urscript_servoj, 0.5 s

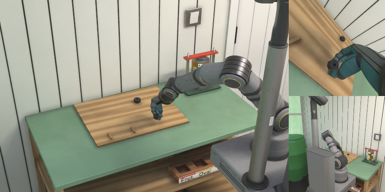R joints -90 38 -55 111 9 18 42, 442 278 51, 0 0 -100, 100 -1 0, 24, tips 13 20 104, 18 58 105, 3 56 105. Torso joints 574. Base. Camera -918 964 1096, 77 -36 -53, -42 -91 -1
servoj([-1.5657, 0.6673, -0.9520, 1.9318, 0.1597, 0.3220, 0.7248])
rq_move(179)
set_thumb([0.013, 0.020, 0.104])
set_index([0.018, 0.058, 0.105])
set_middle([0.003, 0.056, 0.105])
set_torso([0.574])
set_base([0.000, 0.000, 0.0000])

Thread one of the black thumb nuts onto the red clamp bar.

servoj([-1.1470, 0.3097, -0.7438, 1.8929, 0.1398, 0.3902, 0.1446])
rq_move(227)
set_thumb([0.014, 0.033, 0.101])
set_index([0.018, 0.048, 0.103])
set_middle([0.004, 0.052, 0.104])
